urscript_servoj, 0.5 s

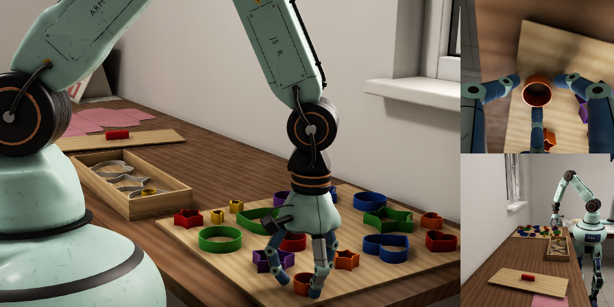R joints 121 39 121 14 25 -115, -242 -358 869, 0 1 -100, 94 -34 0, 53, tips 0 -35 146, 30 17 146, -30 17 147. Torso joints 291. Base. Camera -955 249 1325, 81 -53 -26, -54 -84 0
servoj([2.1178, 0.6808, 2.1074, 0.2458, 0.4344, -2.0021])
rq_move(159)
set_thumb([0.000, -0.035, 0.146])
set_index([0.030, 0.017, 0.146])
set_middle([-0.030, 0.017, 0.147])
set_torso([0.291])
set_base([0.000, 0.000, 0.0000])

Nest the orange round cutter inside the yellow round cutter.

servoj([2.1174, 0.6851, 2.1079, 0.2491, 0.4293, -2.0052])
rq_move(212)
set_thumb([0.000, -0.026, 0.147])
set_index([0.022, 0.013, 0.147])
set_middle([-0.021, 0.012, 0.147])
